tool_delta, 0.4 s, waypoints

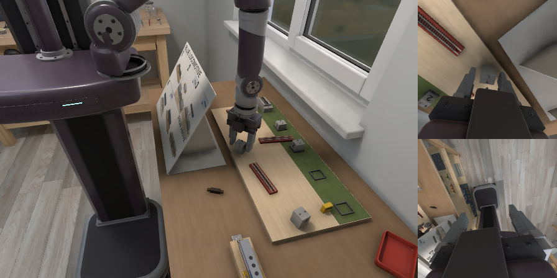R -401 191 262, 0 100 0, -98 0 -22, 94. L 110 529 618, -1 100 -1, -82 0 57, 52. Base. Camera 576, 0 64 77, 100 -1 0

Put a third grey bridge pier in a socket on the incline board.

R500500500500500500500 L500501500500500500469
